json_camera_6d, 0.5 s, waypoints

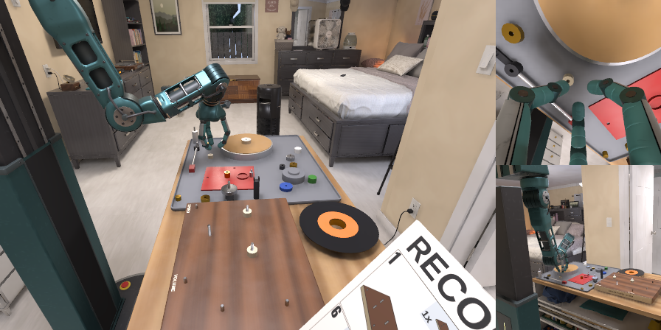R -121 -74 908, 1 89 47, 44 41 -80, 29, tips 0 -23 152, 20 11 152, -19 11 152. Base. Camera 423, -1 -88 -47
{"arm": {"position": [-0.121, -0.074, 0.908], "rotation": [0.895, -0.218, 0.388, 0.445, 0.411, -0.796], "gripper": 0.029, "thumb": [0.000, -0.023, 0.152], "index": [0.020, 0.011, 0.152], "middle": [-0.019, 0.011, 0.152]}, "base": [0.000, 0.000, 0.000]}

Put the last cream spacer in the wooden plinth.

{"arm": {"position": [-0.135, -0.065, 0.923], "rotation": [0.878, -0.227, 0.422, 0.479, 0.408, -0.777], "gripper": 0.029, "thumb": [0.000, -0.023, 0.152], "index": [0.019, 0.011, 0.152], "middle": [-0.019, 0.011, 0.152]}, "base": [0.000, 0.000, 0.000]}
